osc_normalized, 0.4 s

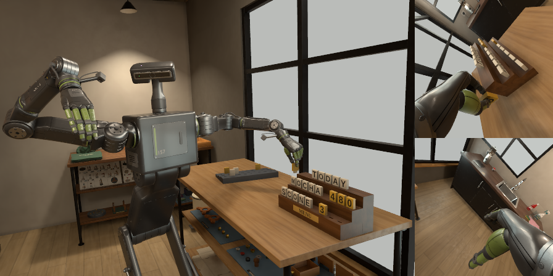R 302 -387 466, 0 0 -100, 100 0 0, 96, tips 15 -12 123, 21 106 124, 4 106 125, -13 107 122, -28 104 102. L 265 614 183, 12 21 -97, -96 27 -6, 1, tips 15 -35 124, 16 -57 126, 7 -45 63, -11 -43 56, -22 -42 51. Base. Camera 1203 -619 566, -80 59 -15, 60 80 -6

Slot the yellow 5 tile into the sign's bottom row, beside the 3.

[-0.003, 0.002, 0.001, 0.000, 0.000, 0.000, -1.00, 0.000, 0.000, 0.000, 0.000, 0.000, 0.000, 0.000, 0.000, 0.000, 0.000, 0.000, 0.000, 0.000, 0.000, 0.000, 0.179, -0.115, 0.126, -0.003, 0.002, 0.390, 1.00, 0.000, 0.000, 0.000, 0.000, 0.000, 0.000, 0.000, 0.000, 0.000, 0.000, 0.000, 0.000, 0.000, 0.000, 0.000, 0.000, 0.000, -0.002]
